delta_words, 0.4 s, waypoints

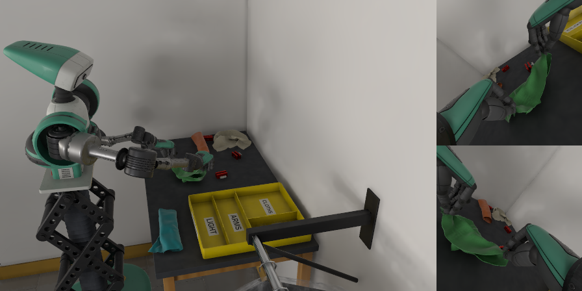R -92 958 1602, 13 90 41, 30 -43 85, 0, tips 15 42 125, 22 54 126, 4 52 126, -13 47 122, -27 49 109. L -241 973 1695, 19 98 10, -86 21 -46, 0, tips 15 -41 125, 21 -49 125, 4 -50 127, -12 -47 122, -27 -49 109. Base. Camera 1069, -1 47 88, 100 3 0

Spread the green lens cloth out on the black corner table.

R left 20 up 34 near 18 tipaway 2 cw 1t502520492i499488495m500493497r500501500l500500500 L left 3 up 39 away 9 tipaway 2 cw 11 tipright 5t502478491i499511495m501509495r500500500l500499500
